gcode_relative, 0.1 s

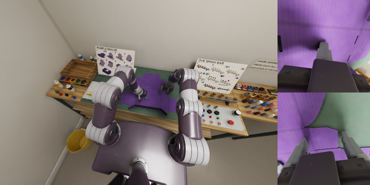R 558 -151 877, 4 7 -100, 4 -100 -6, 85. L 462 28 868, 13 -48 -87, 0 -87 48, 0. Base. Camera 9 13 1683, 52 10 -85, 19 -98 0

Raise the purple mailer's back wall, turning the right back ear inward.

T1 G91 G1 X-0.1 Y-1.0 Z-2.5
T2 G91 G1 X0.0 Y0.0 Z0.0 A0.0 B0.0 C0.0 S5.0
